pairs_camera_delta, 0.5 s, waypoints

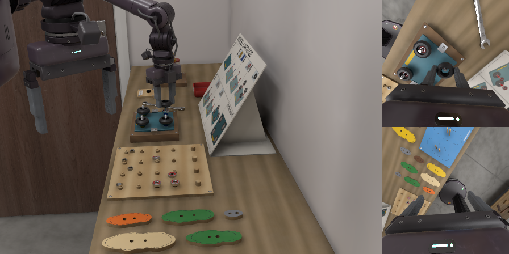R -181 -20 712, 2 92 39, -77 26 -59, 110. L -85 -83 1476, 2 92 39, 78 -26 57, 43. Base. Camera 571, -2 -92 -39

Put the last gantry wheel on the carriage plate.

R: position x=+0 y=+0 z=+0 | L: position x=+1 y=+20 z=+8 rotation rx=+0.1 ry=+0.0 rz=+0.0 grip=-6 | base forward=+0 left=+0 turn_left=+0.0
